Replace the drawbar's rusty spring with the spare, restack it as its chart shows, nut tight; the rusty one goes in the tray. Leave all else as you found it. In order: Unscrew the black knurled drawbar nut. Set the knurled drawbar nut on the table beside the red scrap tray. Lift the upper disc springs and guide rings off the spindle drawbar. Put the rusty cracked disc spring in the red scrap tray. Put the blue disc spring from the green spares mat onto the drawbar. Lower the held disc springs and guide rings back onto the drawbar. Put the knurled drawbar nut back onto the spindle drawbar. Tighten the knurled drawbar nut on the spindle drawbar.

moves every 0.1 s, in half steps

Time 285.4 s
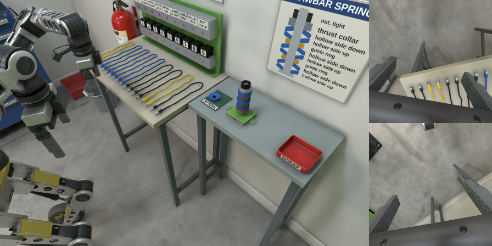C546 R418611345500600500477500597110e388570281 L415627422500600500476500597110e359584465

hold
B502500498
B509500492
B518500483
B527499474
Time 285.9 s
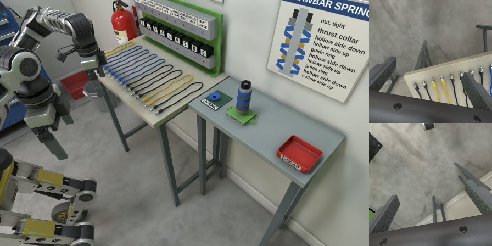C546 R422611343500600500480500598110e389570280 L422627420500600500480500598110e365584465

B536499466
L502500498 B543498458
R502502500 B550498451
B556497446
R502500498 B562497441
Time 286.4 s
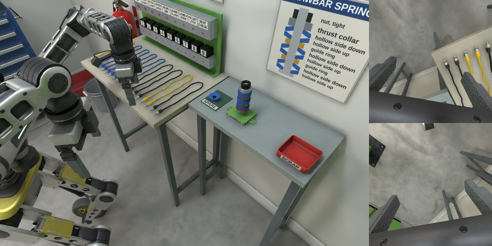C546 R443611329500600500497500600110e399570274 L456627404500600500497500600110e405584460

L502502500 B566496437
B568496434
R500500498 B570496432
B571496431
B571495432
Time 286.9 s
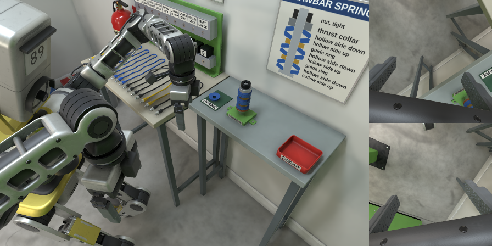C546 R468611303500600500522500598110e412570261 L500627373500600500522500598110e463584440

B569495434
B566496436
B562497440
B557497445
B551497450
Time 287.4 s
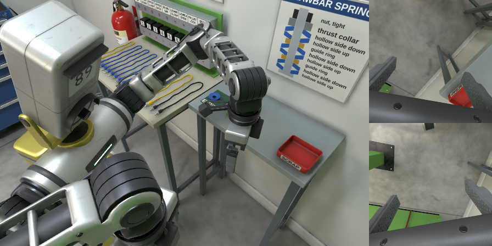C546 R485611275499600500543500590110e421570246 L531627336500600500543500590110e512584409

B544498456
B537499464
B529499473
R500500502 B520500481
L498498502 B511500489
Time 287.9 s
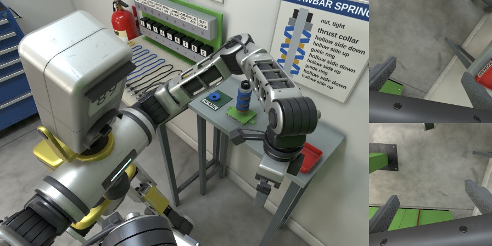C546 R491612260499600500553500585110e424570237 L543627316500600500553500585110e534584387

B503500498
B500500506
B500500515
B502500523
R502500502 L502502502 B503500531
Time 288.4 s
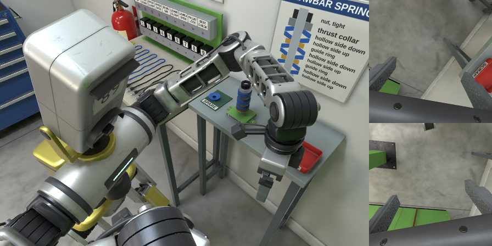C546 R495611263500600500549500587110e428570237 L545627321500600500548500588110e534584390

B503500538
L500500502 B504500546
B504500553
B504501559
R500500502 B505501564
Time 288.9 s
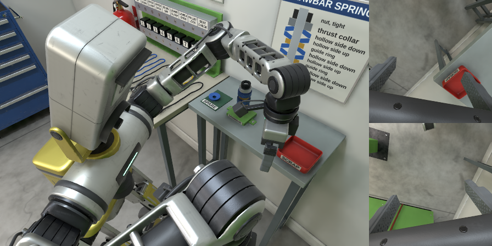C546 R511611276499600500531500595110e449570237 L548627343500600500531500595110e525584407

L500500502 B505500569
B505500574
R500500500 B505500578
B506501581
B506501583
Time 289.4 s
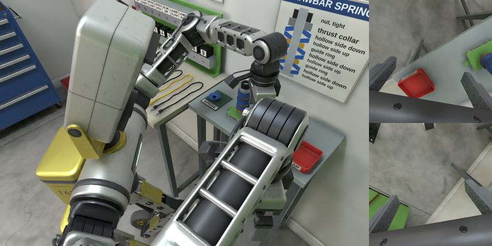C546 R529611300499600500503500600110e480570245 L546627375500600500503500600110e506584429

B506500584
L498500500 B506500584
B506500584
B506501583
B506501581
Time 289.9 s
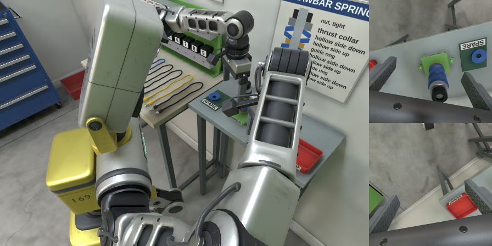C546 R541611331500600500472500596110e511570263 L534627407500600500472500596110e478584447

B506500578
B505500574
B505500570
B504501565
B504500560
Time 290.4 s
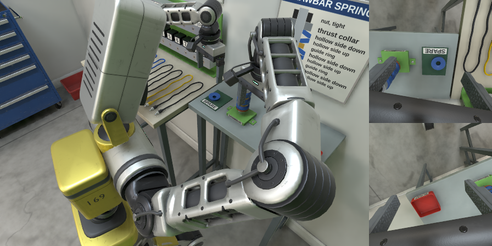C546 R542611358500600499448500585110e532570286 L516627430500600500448500585110e451584454

B504500554
B504500547
L502500500 B503500539
R500500498 B502500532
B501500524
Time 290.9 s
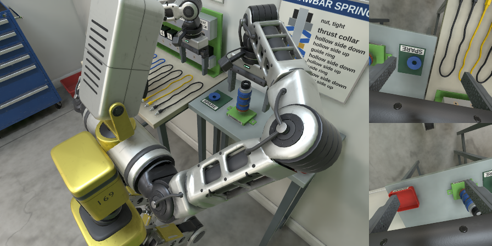C546 R540611374500600499436500576110e541570303 L503627441500600500435500576110e434584455

B501500516
R502500500 L502500500 B501500508
hold
hold
hold
hold
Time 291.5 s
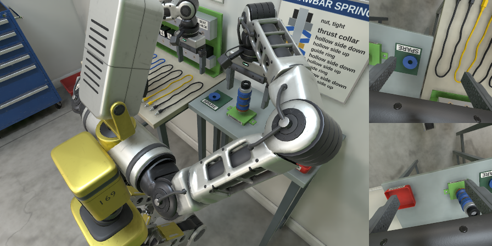C546 R540611376500600500434500575110e543570305 L501627442500600500434500575110e431584455

R501502506500520500460 L499500496497520503460
R505502511500542500500 L498502490495544507460
R507504521500568500500e483484516 L499502486495566513464
R508506527500588500500e476478522 L498502484493582516500
R509506529500600500500e487488525 L496504484496588517500e536500488
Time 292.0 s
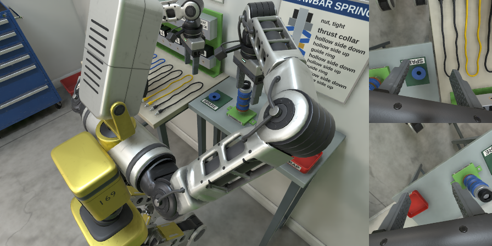C546 R541612380500600499475500597070e539567309 L501627440491600498473500596068e436586455

R509506529500602500500e492492526 L497504486498590519500e532482478
R510508528500602500500e498498527 L499502486502592520500e527464465
R509506529502604498500e498500527 L497500488506592519500e522458460
R509508529500604498500e500502527 L500500490508590517500e516460462
R509508531500604500500e494498528 L502502491510590516500e512474473
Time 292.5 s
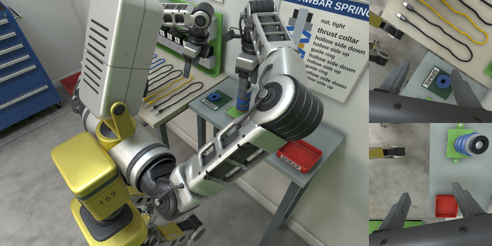C546 R543614388500600500564500577070e538566316 L500628436478596515553500585068e443578447

R511508530500602500500e496500528 L506502490513592513500e506474472
R509506529502602500500e494500528 L510502490517592511500e501476475
R509506529502604500500e496504528 L515500486518590508500e498484484
R509506529500604500500e499506531 L521500483518590506500e495492495
R509508531500602500500e497504531 L527502482519590502500e490496502
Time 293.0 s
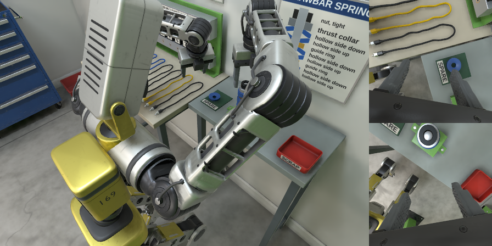C546 R546616396499600500600501492070e537567324 L504628433493590543599500516068e443573442

R509506529500602498500e497506531 L530502479518590500500e484500510
R509506529500604498500e495506532 L531500475518590496500
R511508530500604500500e499510531 L533500472517590494500e472520531
R509508531500604500500e495508532 L532500470516590490500
R509508529500604500500e497510531 L532500468515590486500
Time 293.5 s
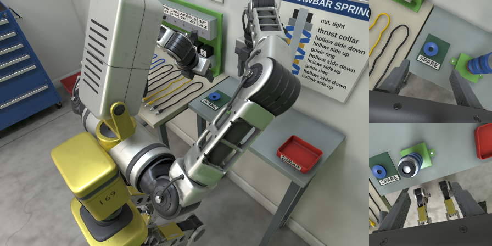C546 R548618404500600500551500414070e536569333 L512628426537581545578500437068e437576448

R509506529500602500500e496512530 L531500466511590485500
R509506529500602500500e499514531 L529500465509588484500
R511508530500604500500e495514532 L524500468505574485500
R509508531500604500500e495516532 L515500476504554489500
R509506529500602498500e493516532 L509500486503530493500
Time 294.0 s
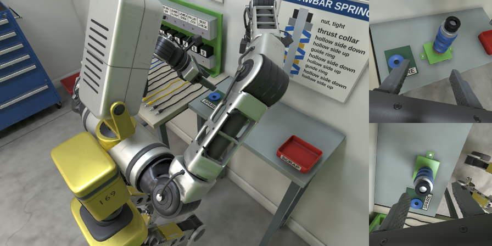C546 R551620412500600500459500409070e535573342 L519628418569571513518500402068e426587458

R508506527500596498500e496518530 L503500495
R507506521500578500500
R505504515500556500500
R504500507500530500500
hold
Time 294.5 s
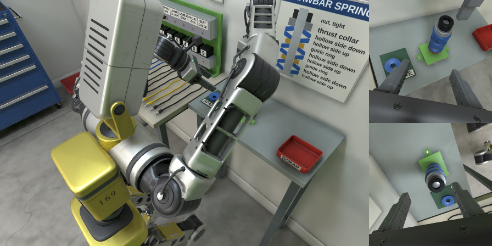C546 R552621417500600499413500450070e534576348 L519628417570570510513500401068e425588459

hold
R498508500502514500482
R494516501502530500500
R490524500500544500500
R488528501500554500500
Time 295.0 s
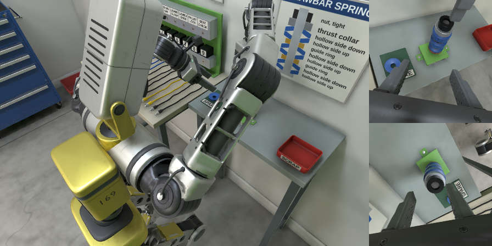C546 R551624417500600500405500468052e534575347 L519628417570570510513500401068e425588459

R488530503500552500500
R492530502500542500500
R494532501500526500500
R498530498
R500520498
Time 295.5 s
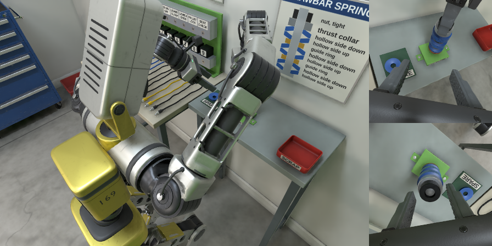C546 R549632417500600500400500499052e533574347 L519628417570570510513500401068e425588459

R500508500500500500460
R500500500500500500460
R500500500500500500466
hold
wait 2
R500500500500450500500
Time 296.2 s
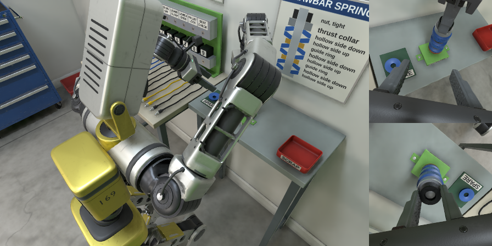C546 R549633417500600500400500500033e534574346 L519628417570570510513500401068e425588459

R500500500500400500500
R500500500500376500500
R500498500500376500500
R502498502500376500500e516516496
R502498502502378500500
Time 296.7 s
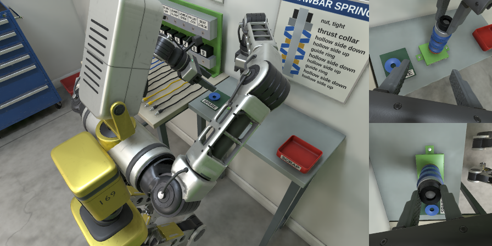C546 R549633417500600500449500414033e539579345 L519628417570570510513500401068e425588459

R502498502502380500500
R502498502500380500500
R503498503502378500500
R503498503502378500500
R503498503502378500500e508512500
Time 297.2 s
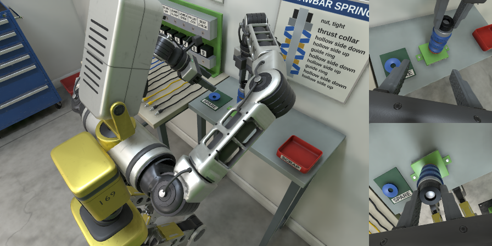C546 R549633416500600499555500416032e543584345 L519628417570570510513500401068e425588459

R503498505502378500500
R503498505502378500500
R501498506502378500500
R501498506502378500500
R501498506502378500500
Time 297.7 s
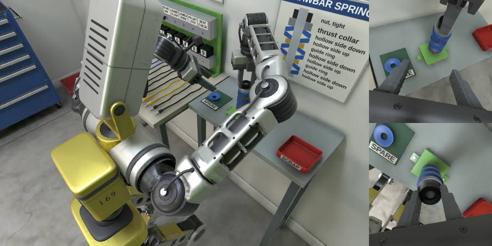C546 R549633416500600499599500513032e546588345 L519628417570570510513500401068e425588459

R499498506502380500500
R499498506502380502500e504508501
R499498506502378502500
R497500507502378500500
R497498505502378500500
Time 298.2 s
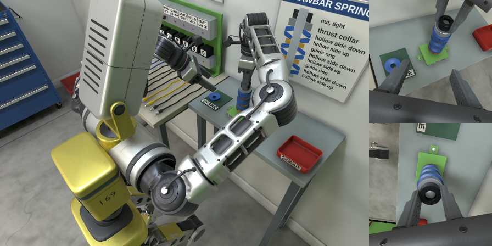C546 R549633416501600500532500595032e548591346 L519628417570570510513500401068e425588459

R497498505500378502500
R497500505500376500500
R497500503500376500500
R497500503500378500500e500504502
R498500502500386500500
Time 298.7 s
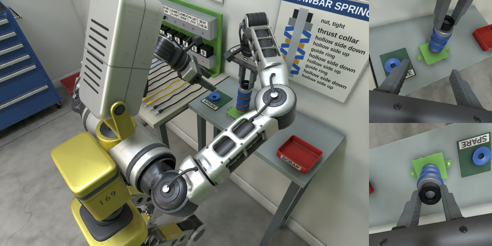C546 R549633417500600500428500570032e549595347 L519628417570570510513500401068e425588459

R498500502500428500500
R498500500500474500500
hold
hold
R498500500500546500514
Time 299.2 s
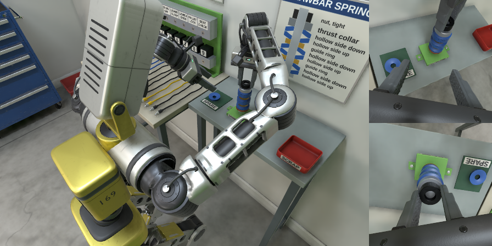C546 R549633417500600500410500544032e549595347 L519628417570570510513500401068e425588459

R498500500500594500500
R500500500500616500500
R502500500500618502500
R500498500500618502500
R500500500500618500500
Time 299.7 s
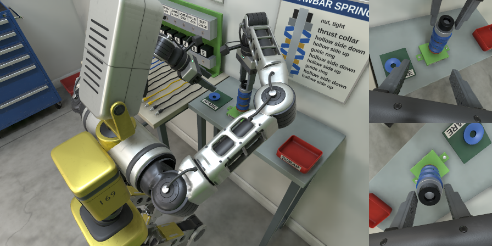C546 R549633417500600500486500599046e548593346 L519628417570570510513500401068e425588459

R500500500500616500500e493482495
R500500500500616500500
R500498500500618500500
R500500500500618500500
R500500500502616500500
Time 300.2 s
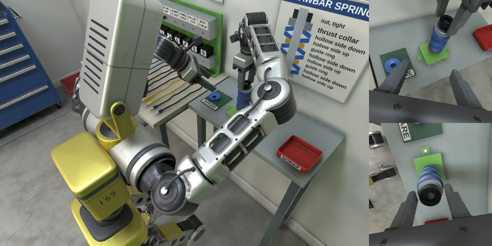C546 R549633417500600500581500559046e546589346 L519628417570570510513500401068e425588459

R500500500502616500500
R500500500500618502500e491482498
R500500500500618502500
R500500500500616500500
R500500500500616500500
